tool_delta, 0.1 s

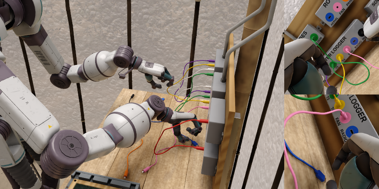R 227 831 978, 42 86 -29, 84 -25 48, 14, tips 25 34 133, 26 83 136, 9 54 93. L 115 701 1217, 49 86 15, -84 42 34, 14, tips 24 -34 133, 26 -83 135, 9 -54 93. Base. Camera 872, 0 52 85, 100 0 0

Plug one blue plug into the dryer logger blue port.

R511508522504514494500t500500500i500500500m500500499 L500500501500500500501t499500500i500499500m500500500 B500500500
